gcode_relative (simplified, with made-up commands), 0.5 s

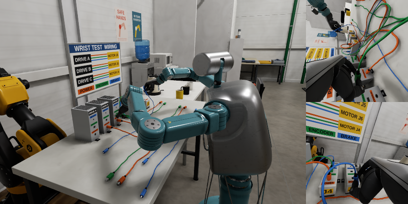R 660 -194 163, 33 36 -87, 85 -51 11, 3, tips 18 34 107, 18 58 108, 7 45 63. L 633 221 142, 62 22 -75, -32 95 2, 4, tips 18 -33 106, 19 -59 108, 7 -44 63. Base. Camera 48 1043 530, 39 -87 -30, -91 -41 -2

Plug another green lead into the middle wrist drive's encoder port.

T1 G91 G1 X97.9 Y-13.2 Z-27.4 A16.8 B-4.4 C-6.8 S0.0
T2 G91 G1 X48.4 Y-45.2 Z-18.6 A-0.8 B0.7 C-14.6 S0.0
T2 M100 (thumb) 1.4 -3.1 -1.0
T2 M100 (index) 0.8 3.0 -1.9
T2 M100 (middle) 0.0 -1.0 0.1
